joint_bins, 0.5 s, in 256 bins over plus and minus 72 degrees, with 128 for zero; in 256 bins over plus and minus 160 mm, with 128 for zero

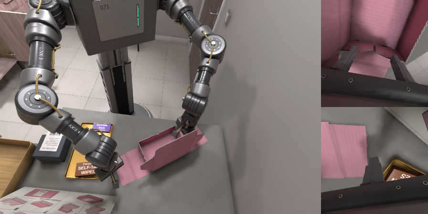R joints 78 23 -113 64 -61 2 121, 583 -271 41, -2 -1 -100, 22 -98 0, 0. L joints 82 6 -116 62 -63 6 59, 587 114 78, 0 0 -100, -100 2 0, 76. Torso joints 865. Base. Camera 832 -240 874, -47 35 -81, 49 87 9

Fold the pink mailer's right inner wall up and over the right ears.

126 127 129 124 127 128 132 0 128 128 128 128 128 128 128 176 128 128 128 128
